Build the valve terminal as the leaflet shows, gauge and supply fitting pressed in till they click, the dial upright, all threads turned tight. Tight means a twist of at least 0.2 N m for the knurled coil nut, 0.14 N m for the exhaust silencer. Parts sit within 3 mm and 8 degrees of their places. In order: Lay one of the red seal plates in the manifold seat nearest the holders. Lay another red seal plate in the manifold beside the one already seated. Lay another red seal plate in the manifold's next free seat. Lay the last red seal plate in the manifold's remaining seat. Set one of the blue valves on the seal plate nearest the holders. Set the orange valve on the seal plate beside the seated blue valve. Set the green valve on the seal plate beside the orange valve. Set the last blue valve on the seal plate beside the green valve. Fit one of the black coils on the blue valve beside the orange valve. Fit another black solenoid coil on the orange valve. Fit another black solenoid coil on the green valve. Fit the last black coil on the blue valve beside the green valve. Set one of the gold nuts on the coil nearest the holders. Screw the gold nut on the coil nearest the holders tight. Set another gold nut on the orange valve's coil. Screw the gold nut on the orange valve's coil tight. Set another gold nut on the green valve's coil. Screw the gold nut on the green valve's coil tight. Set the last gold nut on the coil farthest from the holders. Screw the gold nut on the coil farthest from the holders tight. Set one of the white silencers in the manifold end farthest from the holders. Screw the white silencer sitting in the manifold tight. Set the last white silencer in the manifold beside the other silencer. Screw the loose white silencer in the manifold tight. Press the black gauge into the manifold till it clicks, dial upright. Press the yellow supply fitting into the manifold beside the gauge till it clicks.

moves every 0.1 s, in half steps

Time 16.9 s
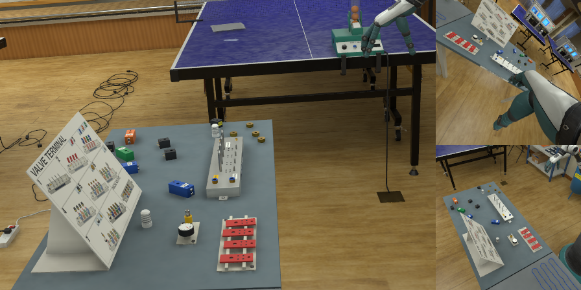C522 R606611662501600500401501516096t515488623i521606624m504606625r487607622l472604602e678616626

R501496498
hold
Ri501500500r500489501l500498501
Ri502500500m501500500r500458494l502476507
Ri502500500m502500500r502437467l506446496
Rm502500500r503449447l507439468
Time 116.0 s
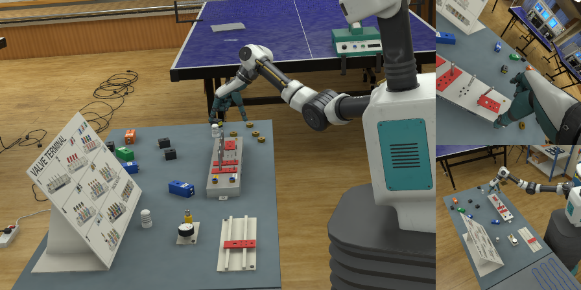C522 R494674735495600500400495505068t515490624i515603625m506544575r490540566l478539560e563652674

hold
hold
hold
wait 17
R503504497t500513502i500493501
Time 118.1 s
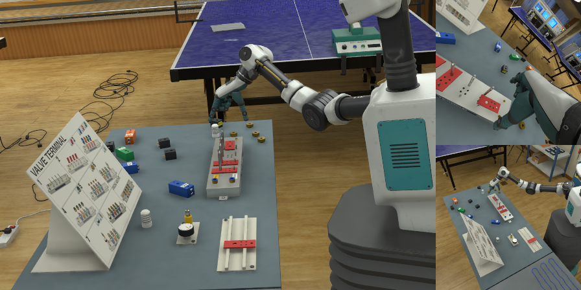C522 R494674735495600500400495505070t515488623i515604624m506544575r490540566l478539560e563652674

R503512497t500517500i500488501
R503518495t500516496i500488500
R501518496502498499500t500512490
R501516496t501512484i500492488
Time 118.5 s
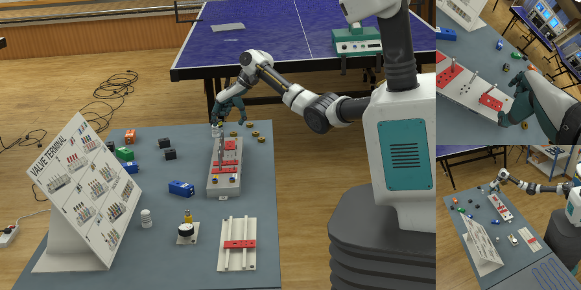C522 R494679735495600501400495504042t516509617i515589625m506544575r490540566l478539560e564654674

R501516496t501511487i501488482
R503516495500498500500t500506492i501490484
R503516495t499503497i500497492
R503516495t500502499i500501500
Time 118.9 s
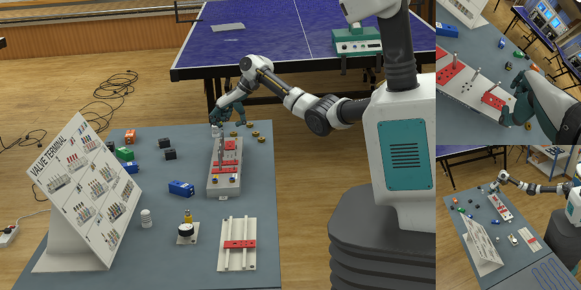C522 R494683734496600500400496503028t516518607i516578608m506544575r490540566l478539560e565656673

R501516496t500501500i500498500
R501516496500498500500
R503516495
R503516495
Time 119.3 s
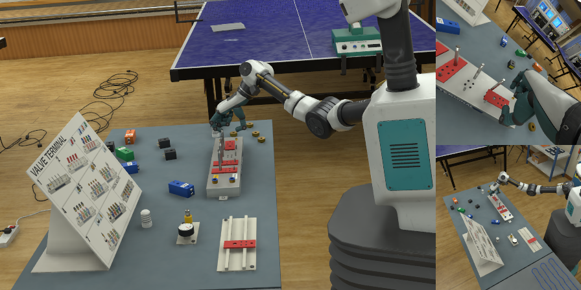C522 R494687734496600500400496503026t516518607i516576608m506544575r490540566l478539560e565658673

R503516495
R501514496500498500500
R501510496
R501506496
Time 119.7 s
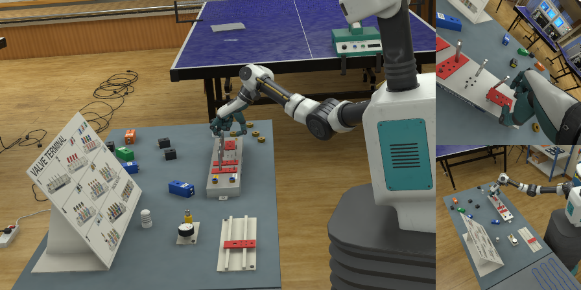C522 R494691734496600500400496502026t516518607i516576608m506544575r490540566l478539560e565659673

hold
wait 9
R503496495
hold
hold
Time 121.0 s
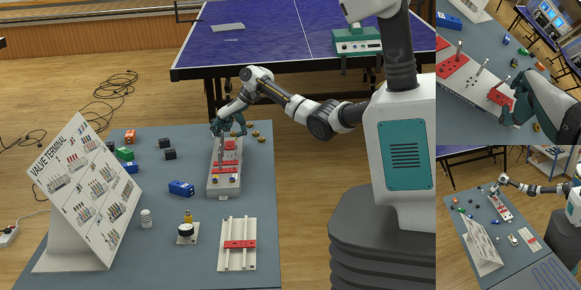C522 R494691734496600500400496502026t516518607i516576608m506544575r490540566l478539560e566660672

hold
R503510495
R503524495
R501528496
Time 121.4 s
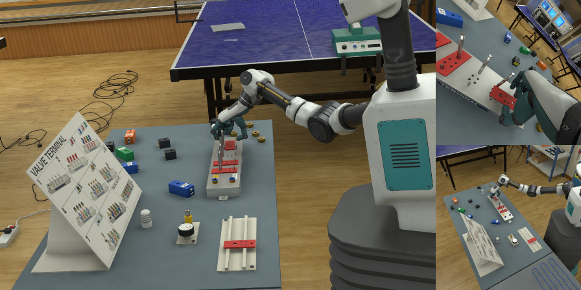C522 R494695733496600500400496502026t516518607i516576608m506544575r490540566l478539560e566661672

R501520496
R501514496
R501510498
R501506498
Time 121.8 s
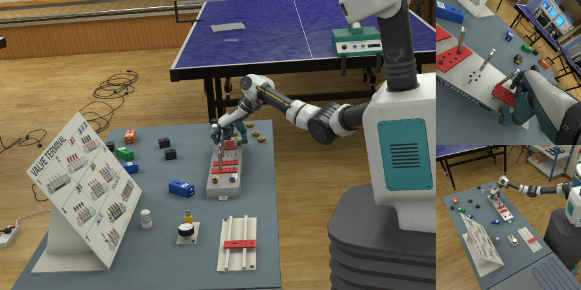C522 R494699734496600500400496502026t516519606i516576608m506544575r490540566l478539560e566662672

R503504495
hold
hold
Rt501504500i501495500
hold
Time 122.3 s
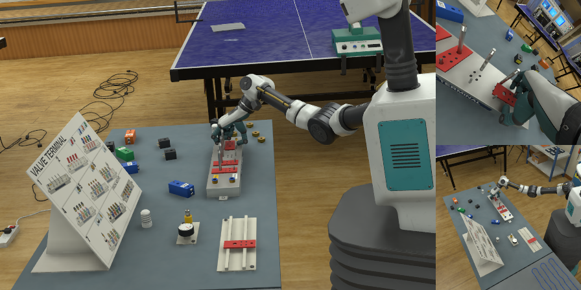C522 R494699733496600500400496502025t516519606i516575608m506544575r490540566l478539560e566662671

Ri501495500
Ri501495500
Ri500495500
Rt500502501i500495500
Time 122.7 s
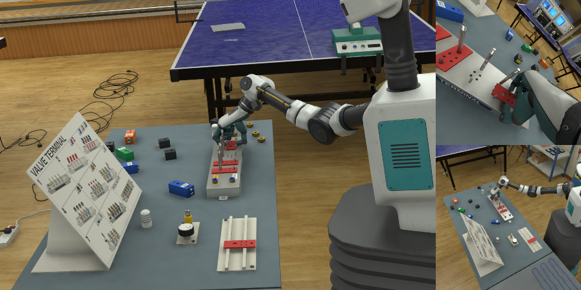C522 R494699734496600500400496502018t516522606i518568608m506544575r490540566l478539560e566662671

Rt501504501i500495500
Rt501504501i500499500
Rt500501500i500498499m500500499r500500499
Rt500503499i501496498m500500497r500500497l501500497
Ri501495498
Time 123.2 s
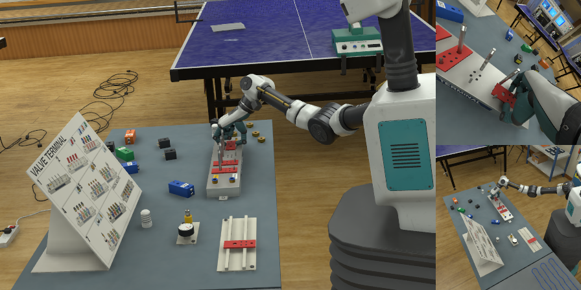C522 R494699734496600500400496502016t517524606i517567608m506544572r490540564l479539558e566662671

Rt500503499i501494498m500500497r500500497
Ri501494498m501500497r500500497l501500497
hold
Rm500500497r500500497
Rm500500497r500501497l500501498
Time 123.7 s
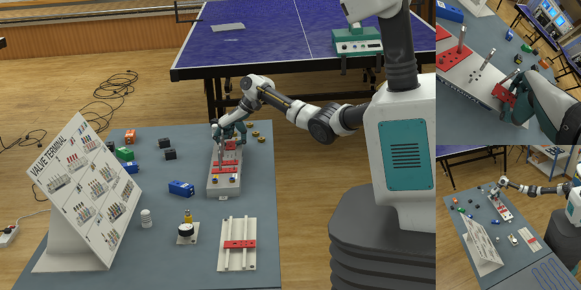C522 R494699734496600500400496502016t517524606i518567608m507544569r490539561l479539555e566662671

hold
R501502496m500500497
R501496496m500501498r500501499l500501499
R501488496
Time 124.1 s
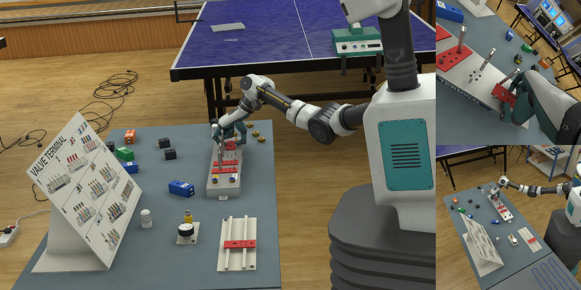C522 R494699734496600500400496502016t517524607i518567608m506544565r490540559l479540553e566662671

R501482498
R502478501r500501499
R505476503
R506476507
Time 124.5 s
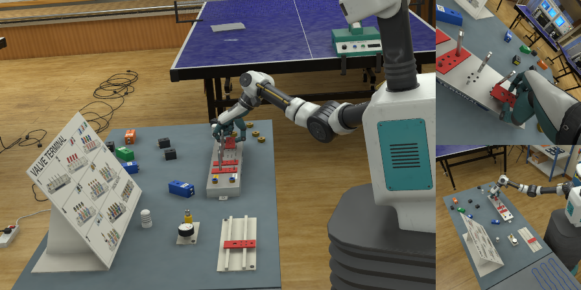C522 R494696734496600500400496502016t517524607i518567608m506545565r490542558l478541553e566660672

R508474508
R509472510
R508468508
R510464506
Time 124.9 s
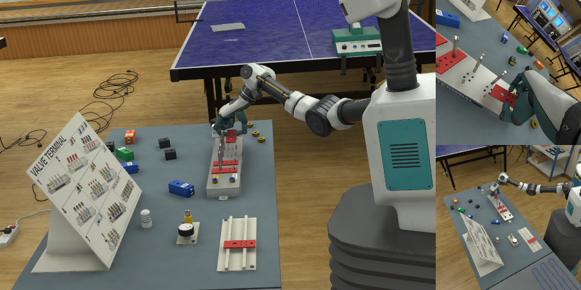C522 R496690737496600500400496502016t517524607i518567608m506545565r490542558l478541553e565656674

R507464502
R504466499
R501476496
R501486496
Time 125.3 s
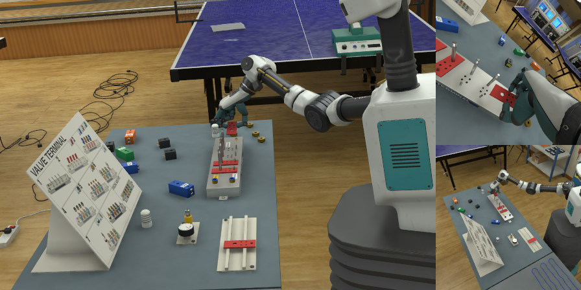C522 R496684738496600500400496502016t517524607i518567608m506545565r490542558l478541553e565653675

hold
hold
hold
hold
R503482495
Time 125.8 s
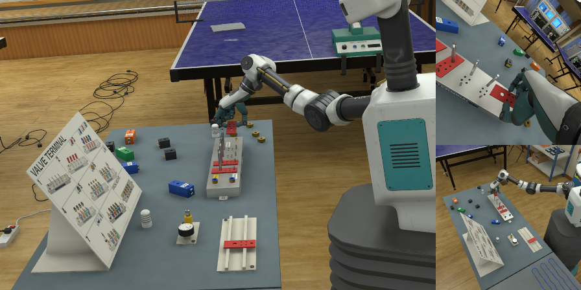C522 R496684738496600500400496502016t517524607i518567608m506545565r490542558l478541553e565653675

R503464495
R503438495
R504422491500506500500
R504440476502518499500
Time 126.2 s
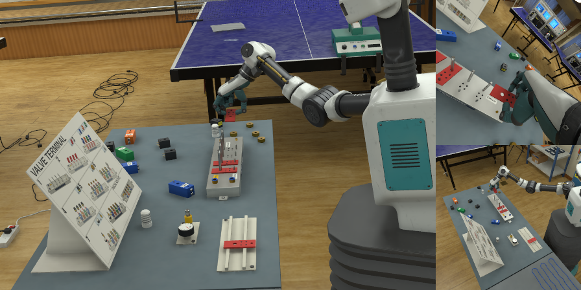C522 R496671737496600500400496505016t517524607i518567608m506545565r490542558l478541553e564650675

R504470462500530500500
R504486453500538500500
R502488448500542500500
R504492431498556501500
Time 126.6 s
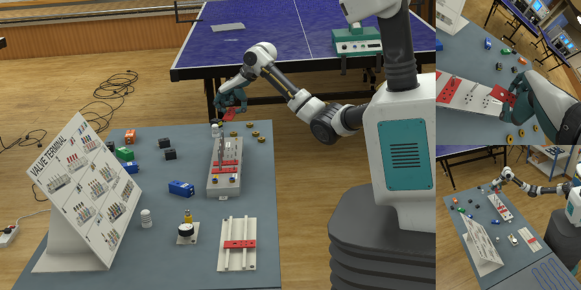C522 R497669729496600502405496529016t517524607i518567608m506545565r490542558l478541553e568662672

R504496422498566501500
R504498424500564500500
R503498435500554500500
R503498456498538499500
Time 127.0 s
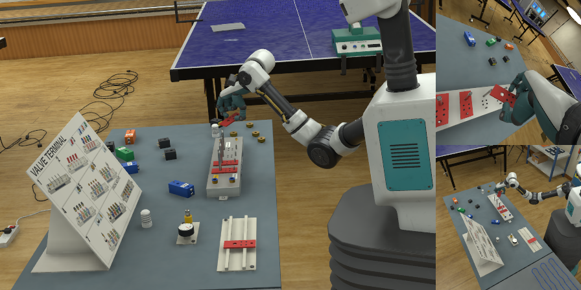C522 R497669712496600504430495571016t517524607i518567608m506545565r490542558l478541553e564675660

R503498474498522499500
R501496489499510498500
hold
hold
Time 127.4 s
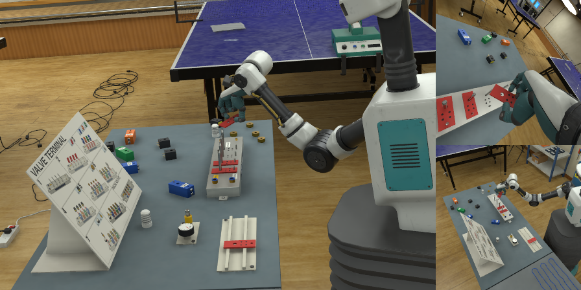C522 R498669711498600503435496576016t517524607i518567608m506545565r490542558l478541553e561676657

R501496496
B499501500
B497507501
B492516503
B486526505
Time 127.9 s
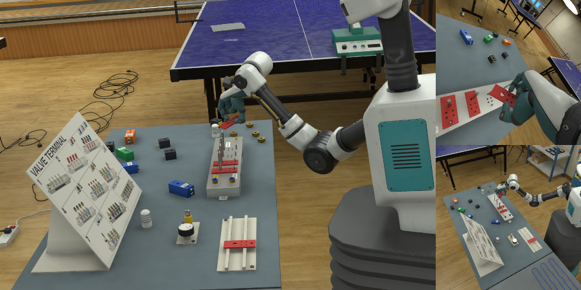C522 R497669707498600503434496575016t517524607i518567608m506545565r490542558l478541553e560676653

B481534507
B478541508
B475546509
B473550510
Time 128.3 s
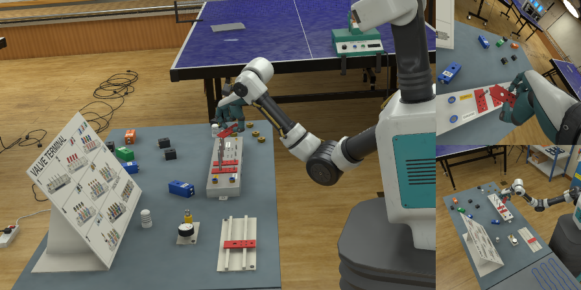C522 R496668684498600503432496574016t517524607i518567608m506545565r490542558l478541553e560676632

B472552511
B472551511
B474548510
B476544508
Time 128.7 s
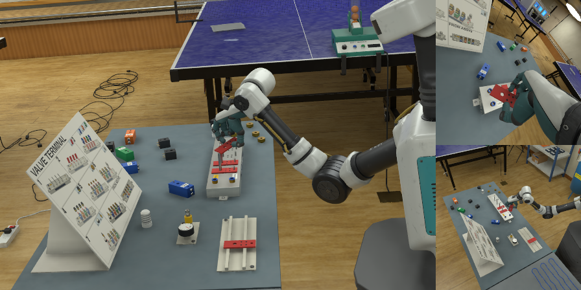C522 R495668655498600503430496571016t517524607i518567608m506545565r490542558l478541553e560676606

B480538507
B484530506
B489521505
B494511502
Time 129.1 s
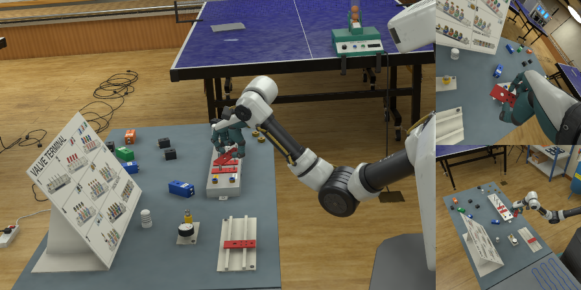C522 R494668638498600503429496570016t517524607i518567608m506545565r490542558l478541553e561676590

hold
hold
hold
hold
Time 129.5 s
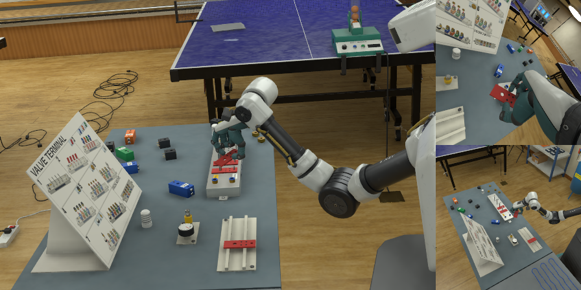C522 R494669639498600503429496570016t517524607i518567608m506545565r490542558l478541553e561676589

R502492491
hold
hold
hold
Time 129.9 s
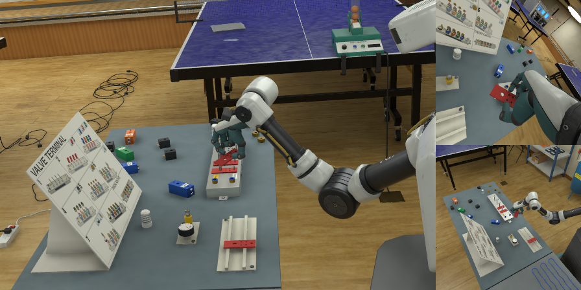C522 R494669638497600503429496570016t517524607i518567608m506545565r490542558l478541553e561676589

hold
hold
R501498498
Re506496498
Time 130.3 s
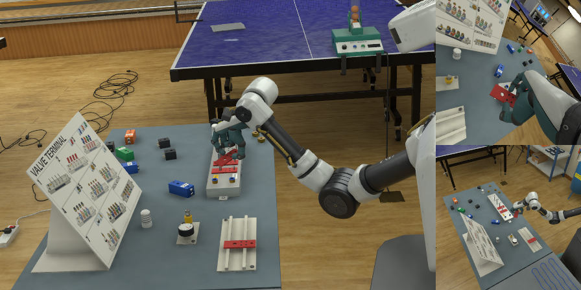C522 R494669638498600503429496570016t517524607i518567608m506545565r490542558l478541553e561676589

R501498498e511488495
Re514482492
Re518480491
Re520478490
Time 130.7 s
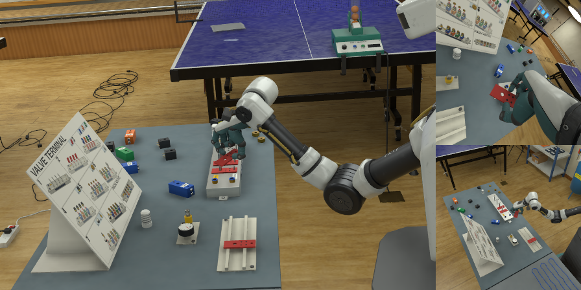C522 R495669638498600503429496570016t517524607i518567608m506545565r490542558l478541553e564673587

Re520474488
Re520474488
Re518474489
R501496498e514476492
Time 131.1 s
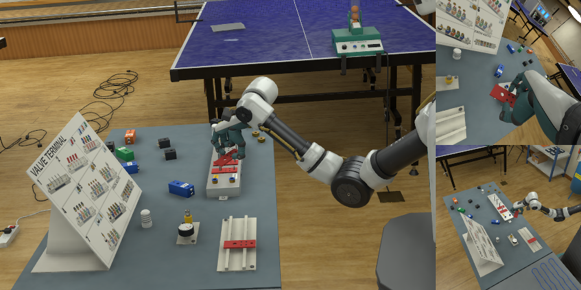C522 R495669638498600503429496570016t517524607i518567608m506545565r490542558l478541553e568667585

Re513480494
Re509484495
R501496498
hold
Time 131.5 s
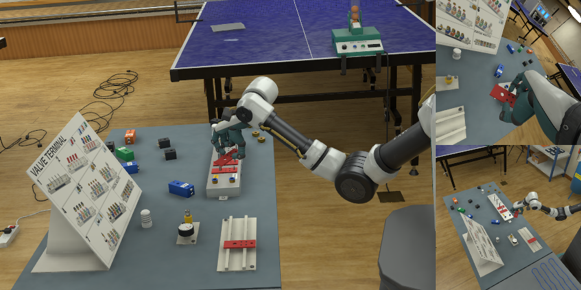C522 R495669638498600503429496570016t517524607i518567608m506545565r490542558l478541553e570664583

hold
R501492487500510500500
R503492472500522500500
R505494451501540502500
